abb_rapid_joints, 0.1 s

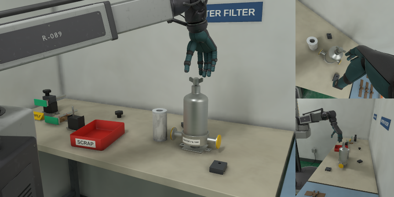R joints 55 101 161 8 -83 -23, 459 -523 1114, -26 16 -95, 82 -49 -30, 87, tips 17 -3 124, 22 104 119, 4 95 124, -13 95 122, -29 84 105. Torso joints 714. Camera -539 -494 1286, 96 13 -26, 12 -99 -3
MoveAbsJ [54.6,101.2,160.6,7.5,-83.5,-23.1], vmax, fine, tool0;
g_MoveTo 87.4;
Set_thumb [16.8,-2.8,123.9];
Set_index [21.8,103.9,118.9];
Set_middle [4.1,95.4,124.4];
Set_ring [-13.2,95.2,121.8];
Set_little [-29.4,84.3,105.1];
Set_torso [714.3];

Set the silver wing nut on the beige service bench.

g_MoveTo 93.1;
Set_thumb [14.9,-9.5,122.5];
Set_index [21.7,103.8,119.3];
Set_middle [4.3,104.8,123.1];
Set_ring [-12.2,105.2,119.9];
Set_little [-28.4,100.3,99.1];
